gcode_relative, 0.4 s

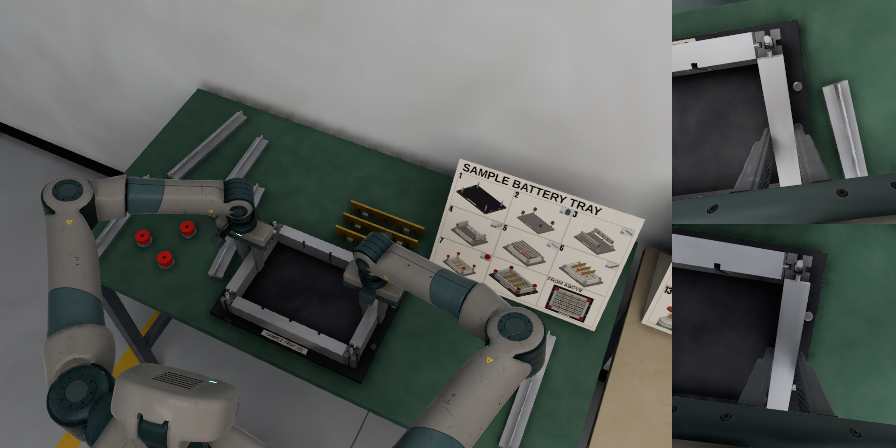R 593 -46 55, 0 0 -100, 0 -100 0, 28. L 593 282 55, -1 0 -100, 0 100 0, 28. Base. Camera -84 -341 1455, 51 28 -81, 45 -89 -3

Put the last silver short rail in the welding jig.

T1 G91 G1 X-0.1 Y-0.3 Z-10.1 A0.0 B0.0 C0.0 S18.4
T2 G91 G1 X0.6 Y0.3 Z-9.4 A0.0 B0.0 C0.0 S17.9
